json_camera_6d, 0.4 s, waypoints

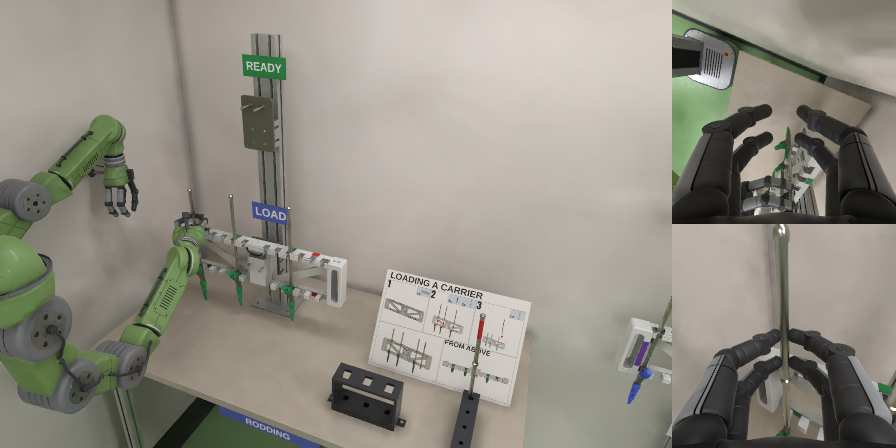R -451 -7 1493, -15 -43 89, 99 -6 14, 5, tips 18 -10 146, 18 11 146, -18 12 146, -18 -10 147. L -659 -44 1469, -2 89 46, 6 -46 89, 27, tips 19 21 147, 18 -21 147, -18 -21 147, -18 21 147. Base. Camera 1056, 2 -89 -46
{"right": {"position": [-0.451, -0.007, 1.493], "rotation": [0.008, -0.900, -0.437, 0.989, -0.058, 0.137], "gripper": 0.005, "thumb": [0.018, -0.010, 0.146], "index": [0.018, 0.011, 0.146], "middle": [-0.018, 0.012, 0.146], "ring": [-0.018, -0.010, 0.147]}, "left": {"position": [-0.659, -0.044, 1.469], "rotation": [-0.998, -0.041, 0.042, 0.056, -0.455, 0.889], "gripper": 0.027, "thumb": [0.019, 0.021, 0.147], "index": [0.018, -0.021, 0.147], "middle": [-0.018, -0.021, 0.147], "ring": [-0.018, 0.021, 0.147]}, "base": [0.000, 0.000, 0.000]}

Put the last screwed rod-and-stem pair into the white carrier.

{"right": {"position": [-0.443, -0.013, 1.508], "rotation": [0.023, -0.907, -0.421, 0.988, -0.042, 0.145], "gripper": 0.000, "thumb": [0.019, 0.006, 0.138], "index": [0.019, -0.012, 0.134], "middle": [-0.017, -0.004, 0.140], "ring": [-0.018, 0.008, 0.138]}, "left": {"position": [-0.659, -0.044, 1.470], "rotation": [-0.998, -0.041, 0.042, 0.056, -0.455, 0.889], "gripper": 0.027, "thumb": [0.019, 0.021, 0.147], "index": [0.018, -0.022, 0.147], "middle": [-0.018, -0.021, 0.147], "ring": [-0.018, 0.021, 0.147]}, "base": [0.000, 0.000, 0.000]}
